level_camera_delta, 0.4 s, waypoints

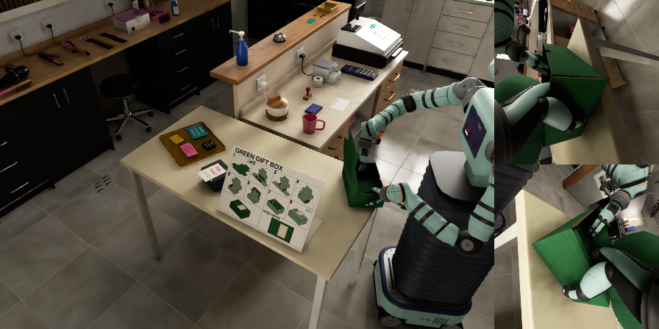R 494 1219 1364, -33 94 4, -6 2 -100, 26, tips 13 20 104, 18 58 105, 3 59 105. L 495 1230 1153, -53 85 -2, 1 -2 -100, 4, tips 11 -32 103, 18 -48 104, 4 -50 104. Base. Camera 2113, -1 65 76, 100 2 0

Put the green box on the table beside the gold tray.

R498506500500500500496t500503500i500497500m500497500 L498509497500501501496t504483493i499509497m500506497 B500500500
